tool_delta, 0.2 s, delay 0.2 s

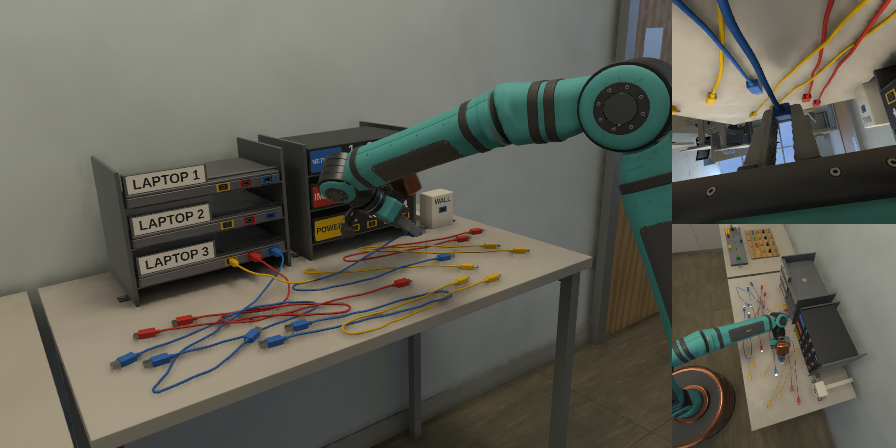R 150 398 1217, 68 64 35, -46 0 89, 16. Camera 471, -1 30 96, 100 5 0

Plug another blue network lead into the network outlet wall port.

R429524546447500456484
